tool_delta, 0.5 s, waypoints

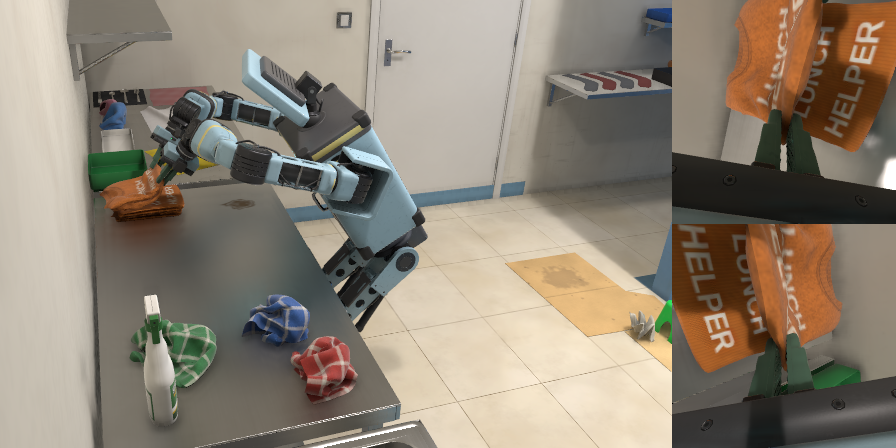R -561 866 2033, -47 80 -38, -74 -59 -32, 8. L -514 865 1920, -63 77 2, 74 60 30, 7. Base. Camera 1887, 2 46 89, 100 -3 0

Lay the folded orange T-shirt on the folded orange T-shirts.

R499461507500500500500 L498539506500500501499 B500500500
